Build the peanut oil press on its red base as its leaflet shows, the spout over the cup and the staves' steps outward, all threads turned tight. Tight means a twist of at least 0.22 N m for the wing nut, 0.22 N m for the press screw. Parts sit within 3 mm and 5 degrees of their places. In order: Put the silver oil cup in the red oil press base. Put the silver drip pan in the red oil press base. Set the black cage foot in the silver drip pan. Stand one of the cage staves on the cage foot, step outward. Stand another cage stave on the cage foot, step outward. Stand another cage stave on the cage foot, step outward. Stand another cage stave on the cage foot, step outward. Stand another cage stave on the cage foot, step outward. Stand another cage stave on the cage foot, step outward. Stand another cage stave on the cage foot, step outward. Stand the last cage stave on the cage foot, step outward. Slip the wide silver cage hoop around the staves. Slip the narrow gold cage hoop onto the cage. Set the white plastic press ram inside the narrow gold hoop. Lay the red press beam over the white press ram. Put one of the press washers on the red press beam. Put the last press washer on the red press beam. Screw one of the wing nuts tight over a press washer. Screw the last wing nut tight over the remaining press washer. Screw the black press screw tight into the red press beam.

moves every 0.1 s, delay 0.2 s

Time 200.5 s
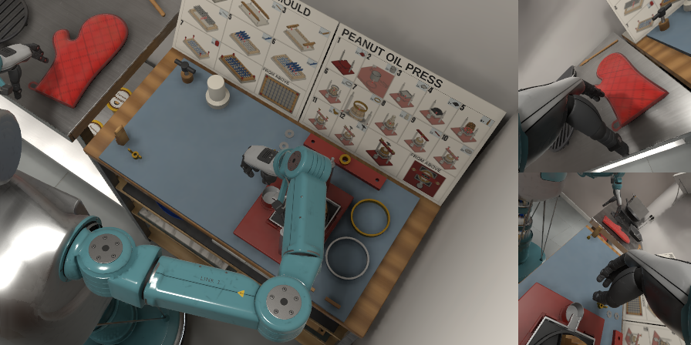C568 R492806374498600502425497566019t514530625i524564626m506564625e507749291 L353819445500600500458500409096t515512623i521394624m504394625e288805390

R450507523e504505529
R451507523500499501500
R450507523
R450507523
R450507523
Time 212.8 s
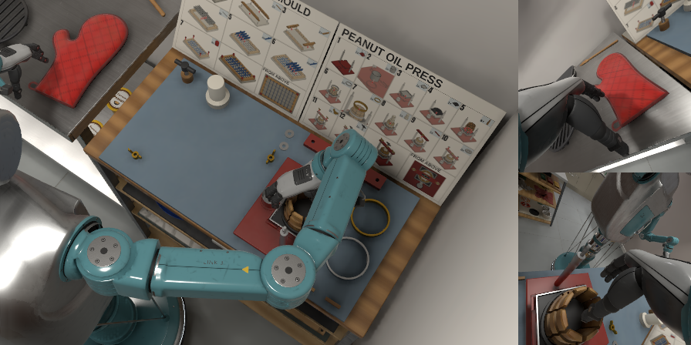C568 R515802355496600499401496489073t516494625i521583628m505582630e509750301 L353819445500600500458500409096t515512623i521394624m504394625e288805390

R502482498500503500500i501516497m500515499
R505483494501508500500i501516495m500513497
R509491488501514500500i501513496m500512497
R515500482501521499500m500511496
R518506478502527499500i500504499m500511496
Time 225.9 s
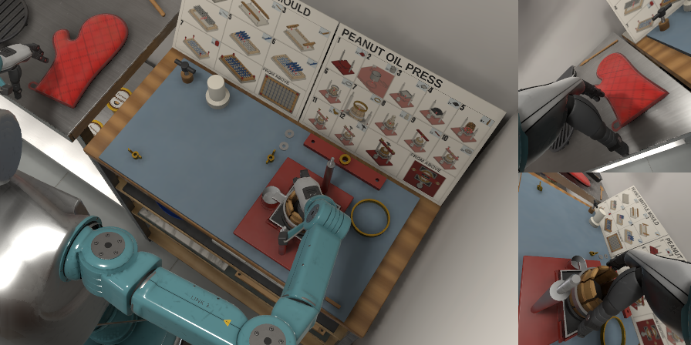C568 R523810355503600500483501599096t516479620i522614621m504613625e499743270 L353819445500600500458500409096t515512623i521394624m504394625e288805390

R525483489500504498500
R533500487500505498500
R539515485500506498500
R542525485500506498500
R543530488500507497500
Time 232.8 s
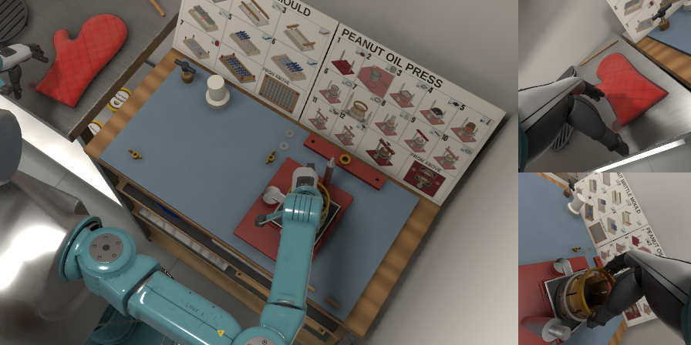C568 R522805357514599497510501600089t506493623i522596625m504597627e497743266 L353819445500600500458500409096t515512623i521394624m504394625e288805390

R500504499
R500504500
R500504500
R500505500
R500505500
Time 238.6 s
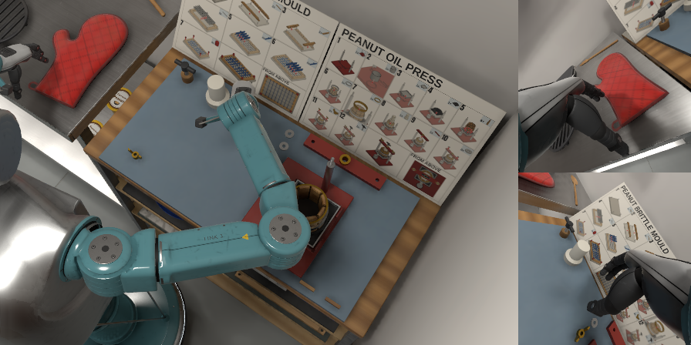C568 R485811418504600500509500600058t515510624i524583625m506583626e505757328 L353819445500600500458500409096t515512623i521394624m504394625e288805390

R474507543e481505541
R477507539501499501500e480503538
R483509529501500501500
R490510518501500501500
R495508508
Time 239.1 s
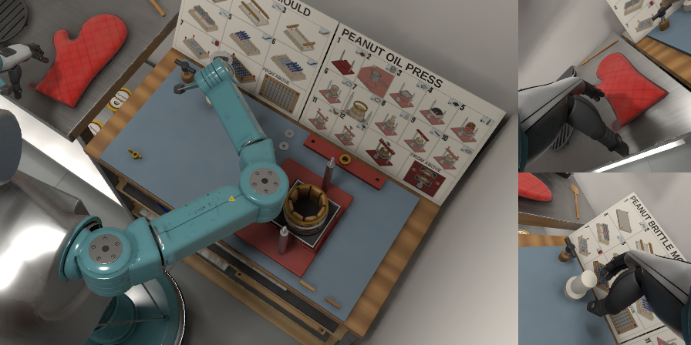C568 R472815440501600501508499600058t515510624i524583625m506583626e496761349 L353819445500600500458500409096t515512623i521394624m504394625e288805390

R499506502
hold
hold
hold
R500506499501500500500
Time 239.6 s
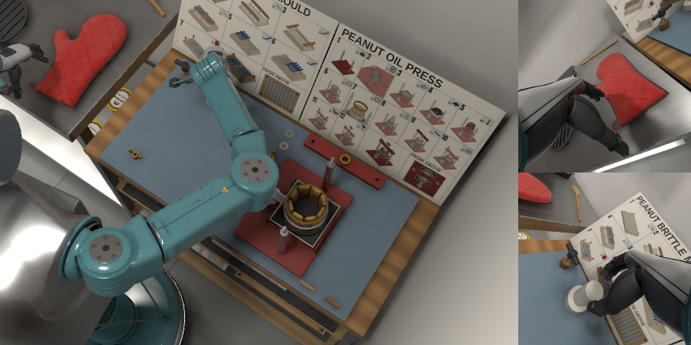C568 R470818443500600502508498600058t515510624i524583625m506583626e494763350 L353819445500600500458500409096t515512623i521394624m504394625e288805390

R500512499
R500515499
R500513500
R499509500
R499505500
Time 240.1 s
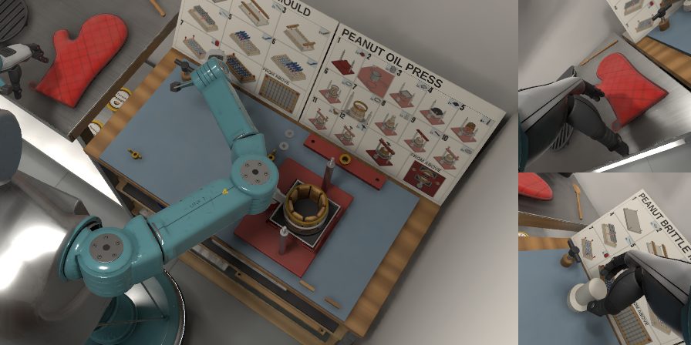C568 R470823443500600503508497600058t515510624i524583625m506583626e493765350 L353819445500600500458500409096t515512623i521394624m504394625e288805390

hold
hold
hold
R500500500t500505500i500495500m500495500
hold
Ri500495500m500495500
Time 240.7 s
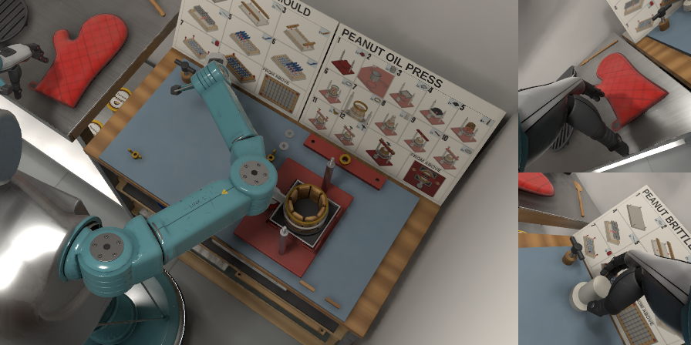C568 R470825443500600503508497600056t515511624i524582625m506582626e493766350 L353819445500600500458500409096t515512623i521394624m504394625e288805390

Rt500504500i500495500m500495500
Rt500504500i500495500m500494500
Rt499504500i500495500m500494500
Rt499504500i500495500m500494500
Rt499500500i500495500m500499500
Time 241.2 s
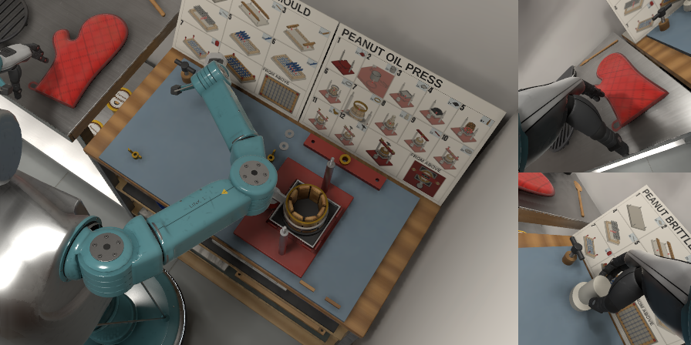C568 R470825443500600503508497600041t515518625i524574625m506573626e493766350 L353819445500600500458500409096t515512623i521394624m504394625e288805390

Rt500504500i500498500m500498499
Rt501513498i499496499m500494498
Rt502521496i499492498m500491497
Rt502522495i499491498m500490497
Rt502522494i499489497m499488496
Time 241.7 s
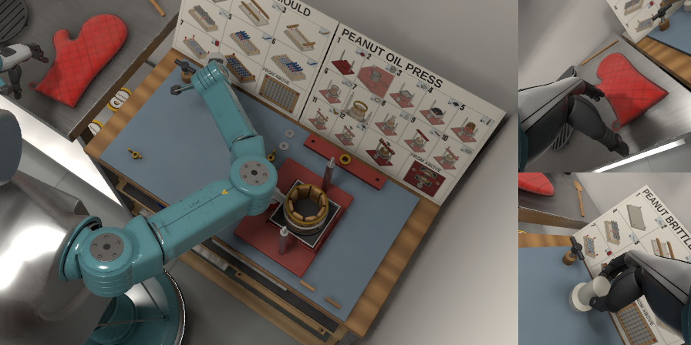C568 R470825443500600503508497600037t515519625i524572625m506572625e493766350 L353819445500600500458500409096t515512623i521394624m504394625e288805390

Rt502522495
hold
Ri499489498
hold
R500497500 L500497500
R500490500e496505496 L500491500e499490500
R500480500501500499500e491506494 L500482500e499481499
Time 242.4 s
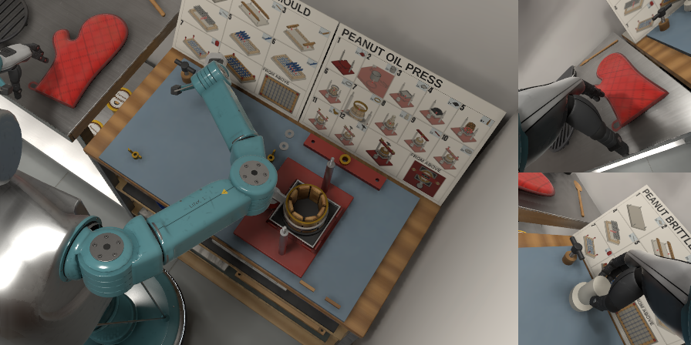C568 R470825443500600503508497600036t516520624i524572625m506571625e493766350 L353819445500600500458500409096t515512623i521394624m504394625e288805390

R500474499e489501494 L500475499e499475500
R500472499e489497496 L500473499e500475501
R500474501e489495497 L500474501e500476501
R500478501e488494498 L500478501e499477500
R500483500e488495498 L500483500e498478497
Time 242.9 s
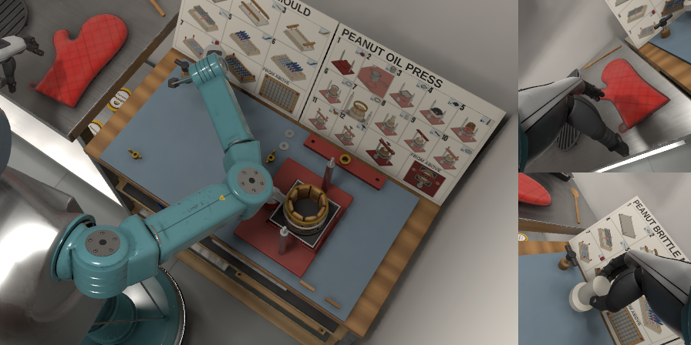C568 R470813443501600503508497600036t516520624i524571625m506571625e488766347 L353807445500600500458500409096t515512623i521394624m504394625e288793391

R500490500500500500500e487499498 L500490499e498483495
Re490504499
hold
L500500501
hold
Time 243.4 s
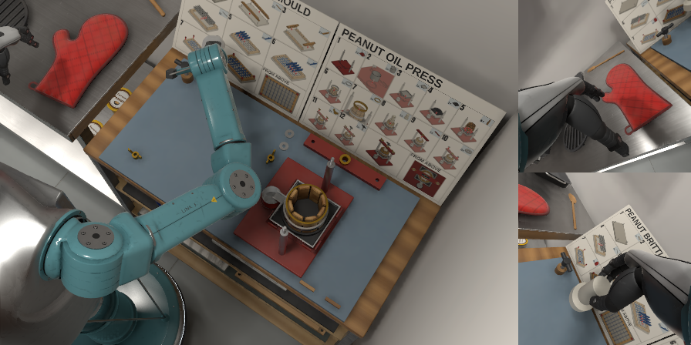C568 R470808443500600503508497600036t516520624i524571625m506571625e483766347 L353801445500600500458500409096t515512623i521394624m504394625e287786389

hold
R500495500
R500491499t500522495m501489497
R501485497
R504482493
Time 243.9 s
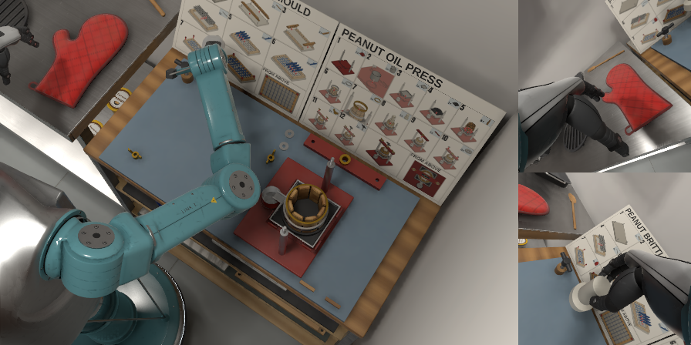C568 R470806443501600503508497600036t516520624i524571625m506571625e483765347 L353801445500600500458500409096t515512623i521394624m504394625e287786389

R512483482
R519486470
R525489461
R527489456499500501500
R528489454
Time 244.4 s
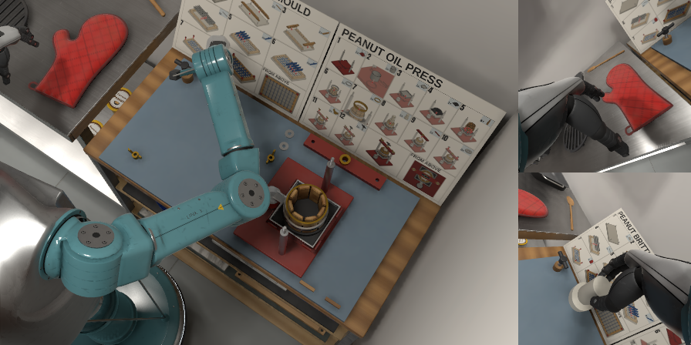C568 R476799434501600504509496600036t515520624i524571625m507571626e492763336 L353801445500600500458500409096t515512623i521394624m504394625e287786389

R528489454t503522494
R528489454
R529489454
R529489454
R529489455
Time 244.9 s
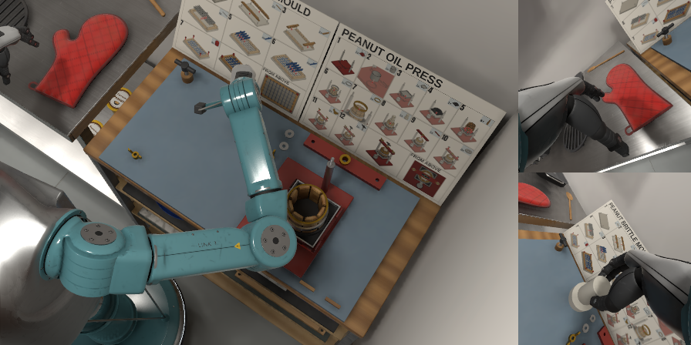C568 R491793410500600503509497600036t516520624i524571625m507571626e502757311 L353801445500600500458500409096t515512623i521394624m504394625e287786389

R528489455500501500500
R528488454
R528488454
R529489455
R529489455
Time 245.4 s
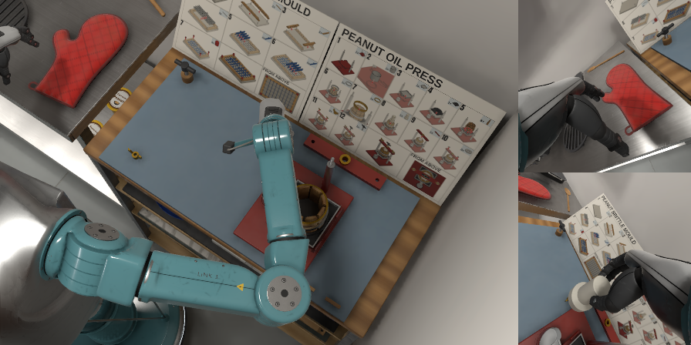C568 R507787383501600504509496599036t516520624i524572625m507571626e504738285 L353801445500600500458500409096t515512623i521394624m504394625e287786389

R529489455e486452470
R527490458499501500500e485463476
R524493464
R516503475
R509511486
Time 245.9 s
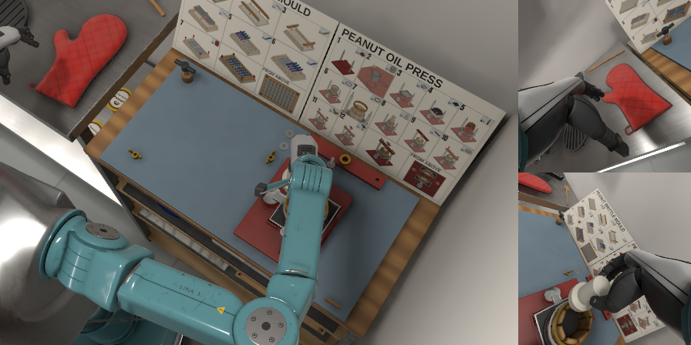C568 R520782362501600503510497599036t516520624i524572625m507571626e498715270 L353801445500600500458500409096t515512623i521394624m504394625e287786390

R504511494
R501507498
hold
hold
hold
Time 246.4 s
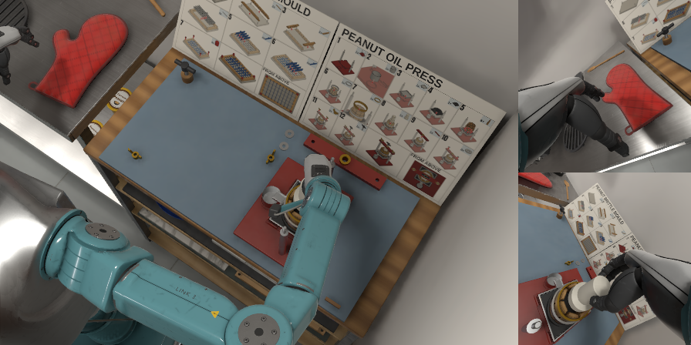C568 R524786357501600503510497599036t516520624i524572625m507571626e497715269 L353801445500600500458500409096t515512623i521394624m504394625e287786390

hold
R500502500
R500504500
R500506500
R499506500
R499508500
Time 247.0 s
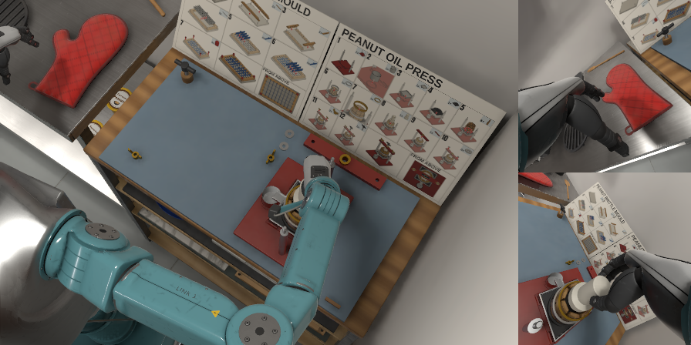C568 R524787357501600503510497599036t516520624i524572625m507571626e498715270 L353801445500600500458500409096t515512623i521394624m504394625e287786390

R500510500
R500513500
R500515500
R500515499
R500515499
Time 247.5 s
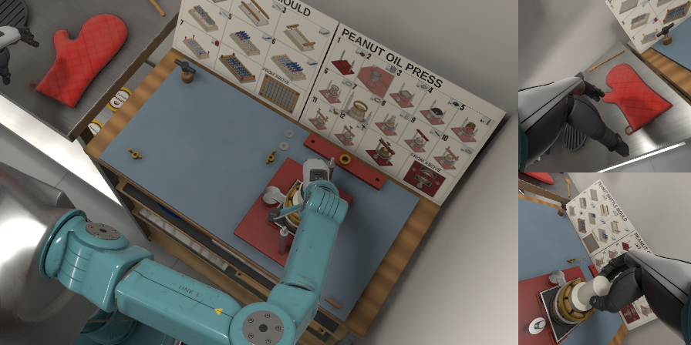C568 R524794357501600503510497599036t516520624i524572625m507571626e499718271 L353801445500600500458500409096t515512623i521394624m504394625e287786390

R500515500
R500515500
R500514500
R499512500
R500508500
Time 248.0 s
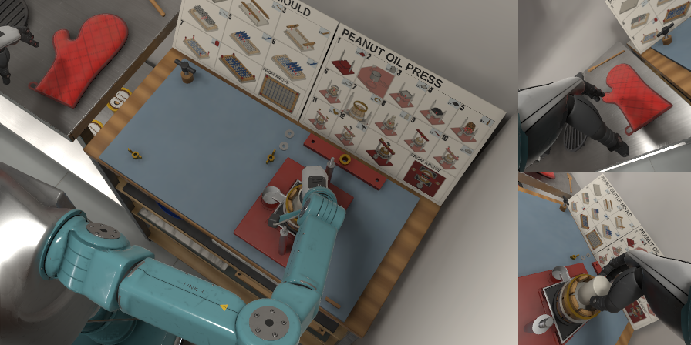C568 R524801357500600503510497599036t516520624i524572625m507571626e500721273 L353801445500600500458500409096t515512623i521394624m504394625e287786390

R500505500
hold
hold
hold
R500500500t501511498i499494499m499494498
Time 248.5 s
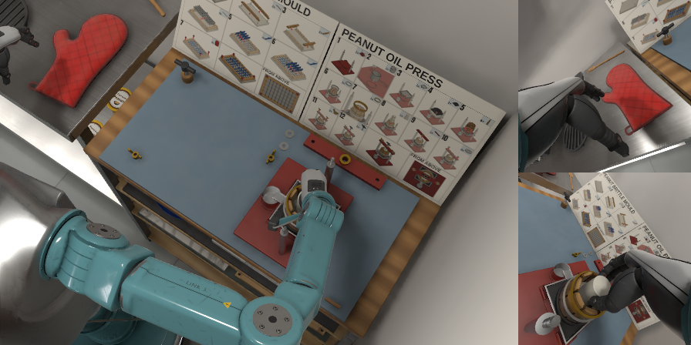C568 R524805357501600503510497599036t516520624i524572625m507571626e500722273 L353801445500600500458500409096t515512623i521394624m504394625e287786390

Rt500499500i500499500m500499500
R500499500i500501500m500501500
R500498500t500499500i500502500m500502500
R500496500t500499500i500503500m500503500
R500494500t500498500i500503500m500503500
R500490500t500494500i500507500m500508500
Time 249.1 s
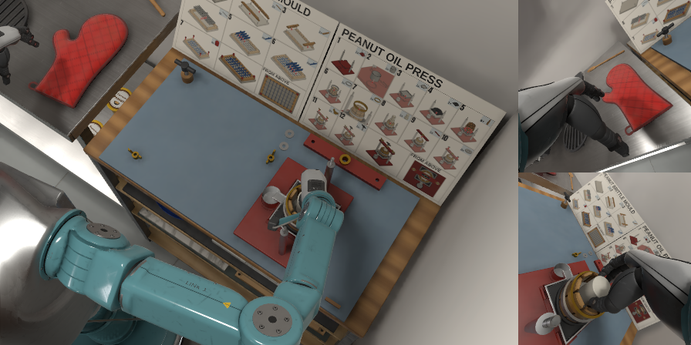C568 R524804357501600503510497599041t516517624i525573626m507573626e500722273 L353801445500600500458500409096t515512623i521394624m504394625e287786390

R500487500t500495500m500506500
R500487500t499498500i499504500
R500489500
R500492500
R500495500
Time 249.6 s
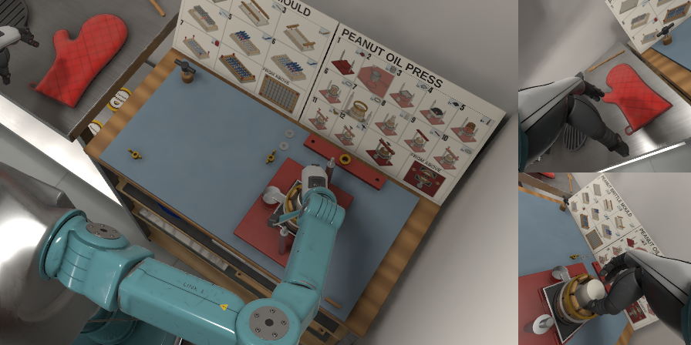C568 R524798357501600503510497599053t515512624i524580626m507580626e499719272 L353801445500600500458500409096t515512623i521394624m504394625e287786390

hold
hold
hold
R499491501t500505500i500495500m500495500
R497483504500501500500t501508500i500497500m499496499
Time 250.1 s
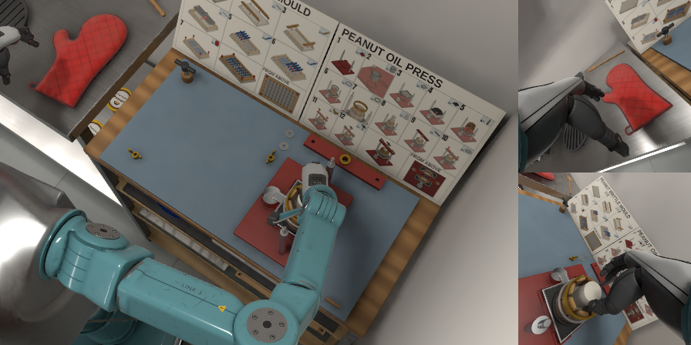C568 R524797357501600503510497599053t515513624i524580626m507580626e499719271 L353801445500600500458500409096t515512623i521394624m504394625e287786390

R492489511500503499500t500503500
R487503519500506498500t500505499i500497499m500496499
R484517529499508498500t500499500i500498500m500499500
R484525536499510497500t500499500i500499500
R495530539499512497500
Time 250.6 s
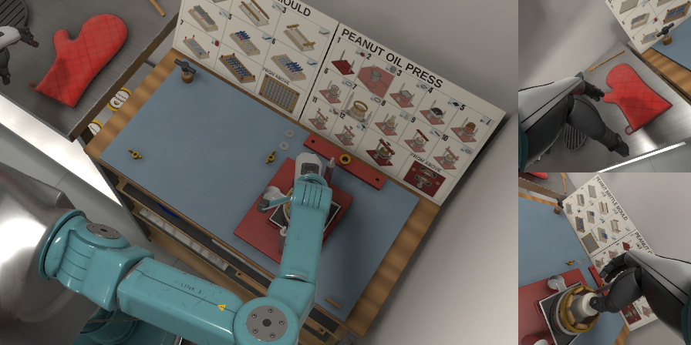C568 R519796364503600502517498598040t515520624i524575625m506575625e501721274 L353801445500600500458500409096t515512623i521394624m504394625e287786390

R510532540499513496500m500501500
R522532539499512496500
R530531537499512496500
R533531536498512496500
R534531535498512496500
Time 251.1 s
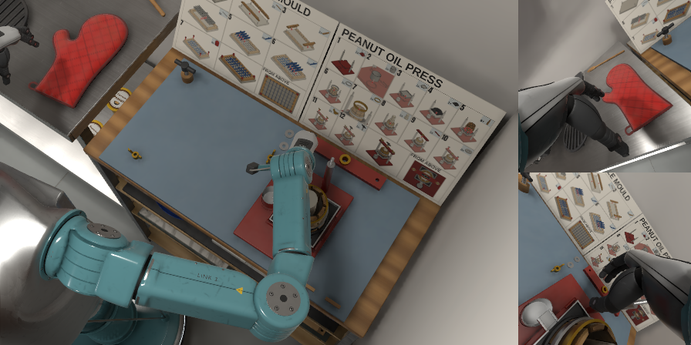C568 R525812385508600498538499592043t515518624i524575625m506576625e503750292 L353801445500600500458500409096t515512623i521394624m504394625e287786390

R533531534498511496500
R531530532498510496500
R523530524498508497500
R514529514
R507522506500502498500
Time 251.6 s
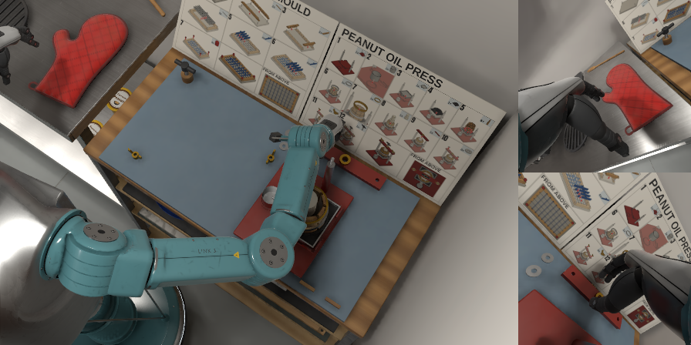C568 R541828401511599492555501583043t515518624i524575625m506576625e497765318 L353801445500600500458500409096t515512623i521394624m504394625e287786390

R504513501
R502505500
hold
hold
R501507499
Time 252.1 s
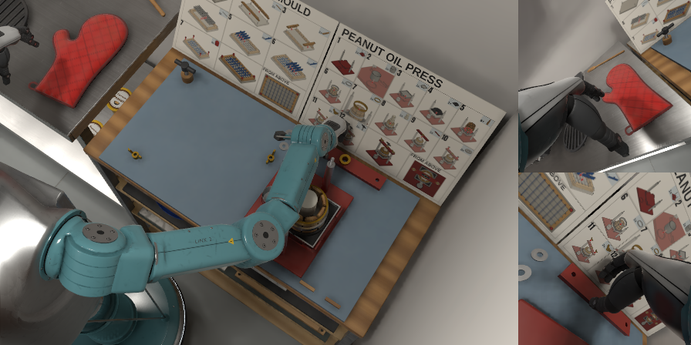C568 R542835403513599492557500582043t515518624i524575625m506576625e494768323 L353801445500600500458500409096t515512623i521394624m504394625e287786390

R501514498
R500517498
R500516499
R500511500
R500506500
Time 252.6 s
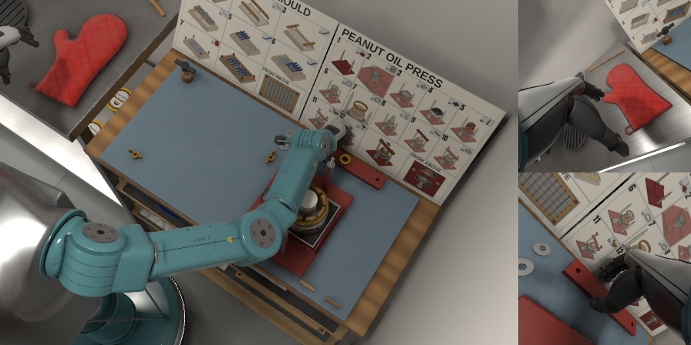C568 R543841402513599491557500582043t515518624i524575625m506576625e492770325 L353801445500600500458500409096t515512623i521394624m504394625e287786390

hold
R500501500
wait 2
Rt500503500i500497500m500498500
Rt500505500i500495500m500496500
Ri500495500m500496500
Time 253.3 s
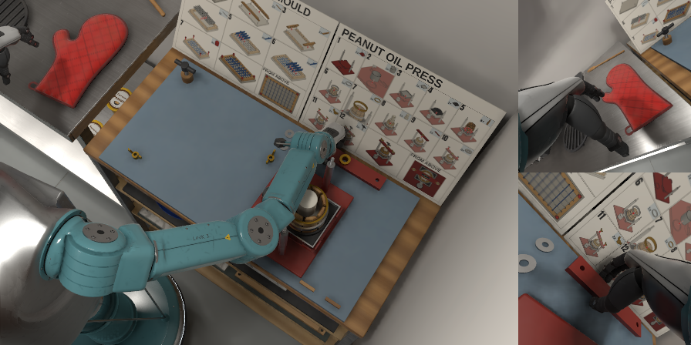C568 R543842402513599492557500582042t515518624i524575625m506575625e492770326 L353801445500600500458500409096t515512623i521394624m504394625e287786390

Rt500504500i500495500m500496500
Rt499500500i500495500m500496500
Rt500499500i500499500m500496500
Rt500505499i500497499m500499499
Rt501518496i499492498m500494498
Rt503528492i498486496m500489496
Rt503531490i498484495m500487495
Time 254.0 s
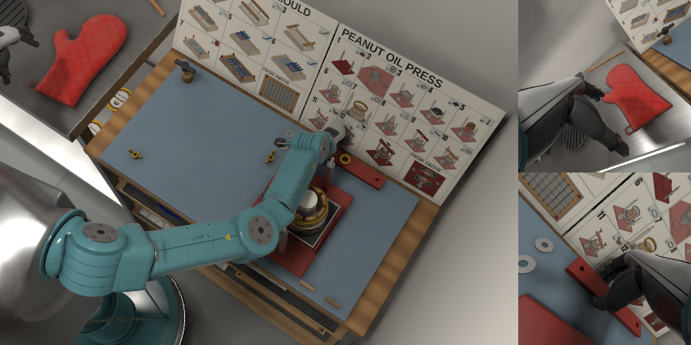C568 R543842402513599492557500582031t515524624i524570625m506570625e492770326 L353801445500600500458500409096t515512623i521394624m504394625e287786390

R500499500i498483495m499486495
R500497500i498482495
R500493500
R500488500
R500484500
R500485501e507492495
R500485501e506492497
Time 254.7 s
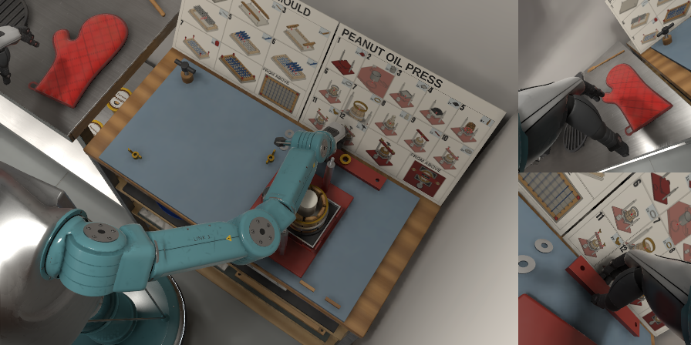C568 R543839402513599491557500582030t515524624i524569625m506569625e493770324 L353801445500600500458500409096t515512623i521394624m504394625e287786390

Re503496498
R500494500
hold
hold
hold
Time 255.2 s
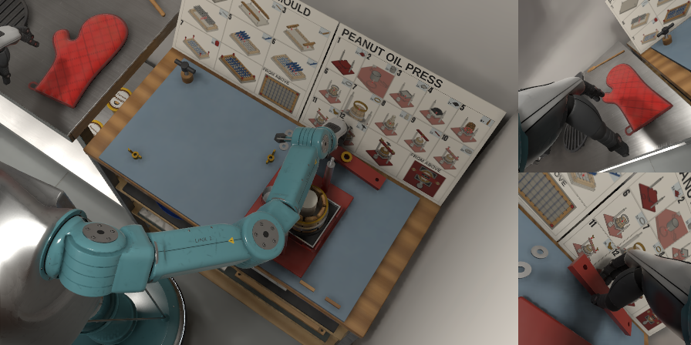C568 R543836402513599492557500582030t515524624i524569625m506569625e494768323 L353801445500600500458500409096t515512623i521394624m504394625e287786390

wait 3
R499497501
hold
hold
R500497500499500499500
R499498500
R495498502499506500500
R491498504500512500500
R489497506500515499500
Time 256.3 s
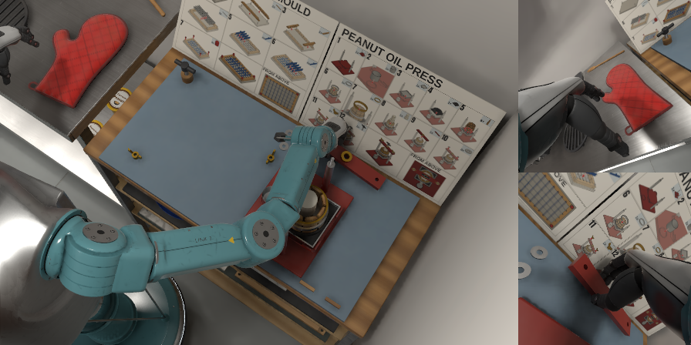C568 R543836402513599491558500582030t515524624i524569625m506569625e494768324 L353801445500600500458500409096t515512623i521394624m504394625e287786390

R489498506500515499500
R491498505500513500500
R494497503500509500500
R497497501
hold
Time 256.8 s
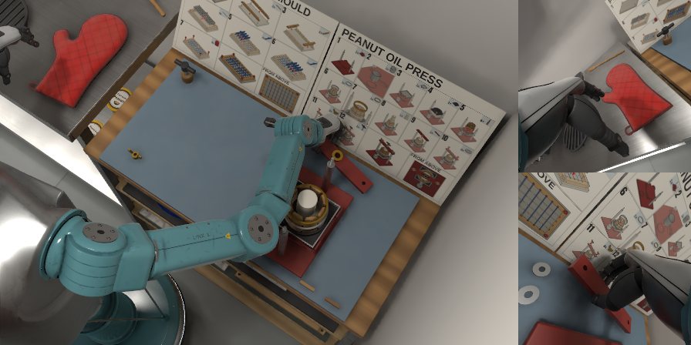C568 R538836405511599489576499565030t515524624i524568625m506569625e491770327 L353801445500600500458500409096t515512623i521394624m504394625e287786390

R499498500499501500500
R499498500
hold
hold
R499503500
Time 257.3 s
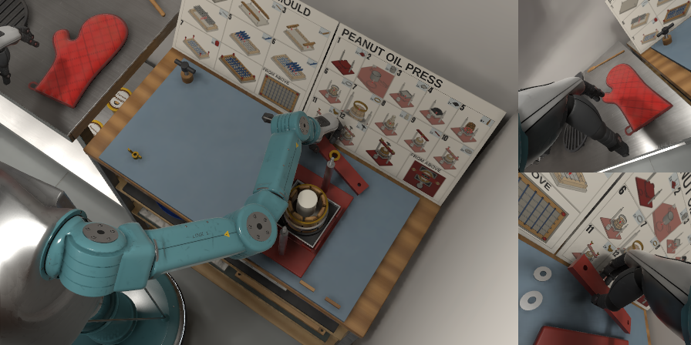C568 R537836405510599488577500563030t515524624i524568625m506569625e491771328 L353801445500600500458500409096t515512623i521394624m504394625e287786390

R499509500
R499512500
R499511500
R499507500
R499504500
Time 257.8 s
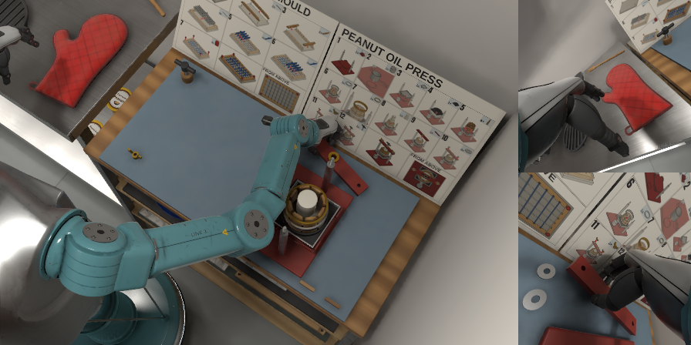C568 R537841405511599488577500563030t515524624i524569625m506569625e489772330 L353801445500600500458500409096t515512623i521394624m504394625e287786390

hold
R500499500
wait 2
R500500500t502516496i499492498m500493498
Rt499500500i500499500m500499500
Rt500499500i500501500m500501500
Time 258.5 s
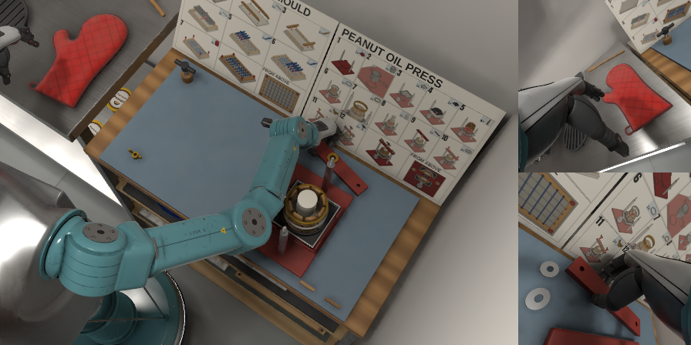C568 R537842406511599488577500563030t515524624i524568625m506569625e488773331 L353801445500600500458500409096t515512623i521394624m504394625e287786390

Rt500499500i500502500m500502500
Rt500499500i500502500m500502500
Rt500498500i500503500m500503500
Rt500493499i500507499m500507500
Rt500495500i500506500
Ri500504500m500503500
hold
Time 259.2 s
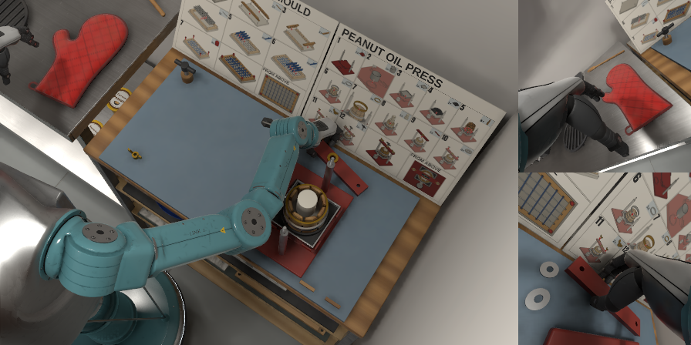C568 R537842406511599488577500563045t515516624i524576625m506577625e488772331 L353801445500600500458500409096t515512623i521394624m504394625e287786390

Rt500501500
hold
R502500497501499500500
R506499493
R509499489501500501500
R510499487502500501500
R510500488
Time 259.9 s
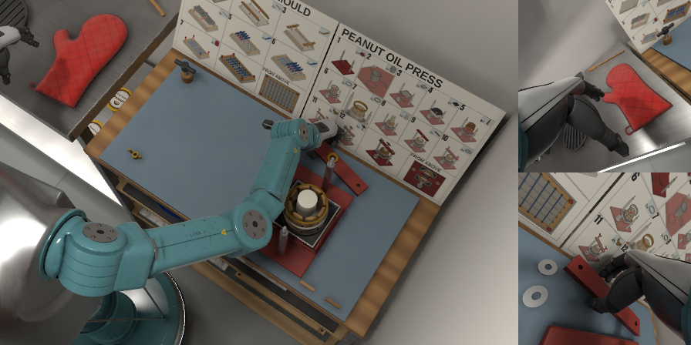C568 R538842404511599489577499564046t515516624i524577626m506577625e489772328 L353801445500600500458500409096t515512623i521394624m504394625e287786390

R510501488501499500500
R508501490501499500500
R505501494
R502501498
hold
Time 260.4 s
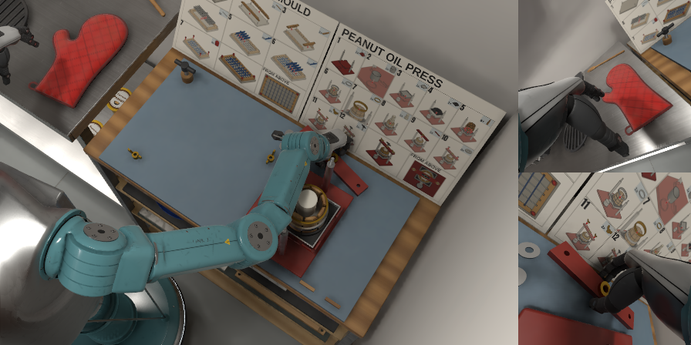C568 R543842398510599491576498565046t515516624i524577626m506577625e491772323 L353801445500600500458500409096t515512623i521394624m504394625e287786390

hold
hold
Rt500505500i500495500m500496501
hold
Rt500505500i500494500m500495500
Rt500504500i500494500m501494500
